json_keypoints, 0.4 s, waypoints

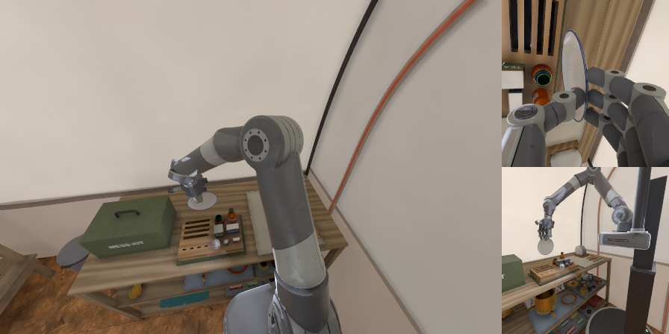R 638 234 311, 42 -4 -91, 91 6 42, 0, tips 0 -11 175, 30 9 177, 0 12 178, -30 9 177. Base. Camera 22 134 959, 74 -21 -64, -27 -96 0
{"arm": {"points": [587.4, 239.6, 419.6, 628.8, 233.7, 306.6, 646.9, 234.9, 315.0], "thumb": [0.0, -11.4, 175.0], "index": [30.3, 8.8, 177.3], "middle": [0.0, 11.5, 177.7], "ring": [-30.3, 8.8, 177.4]}, "base": [0.0, 0.0, 0.000]}

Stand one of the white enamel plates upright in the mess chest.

{"arm": {"points": [582.7, 304.9, 352.1, 624.8, 295.4, 239.7, 642.8, 294.0, 248.3], "thumb": [0.0, 5.2, 166.9], "index": [30.3, 1.6, 174.2], "middle": [0.0, 0.7, 173.0], "ring": [-30.3, 1.6, 174.2]}, "base": [0.0, 0.0, 0.002]}
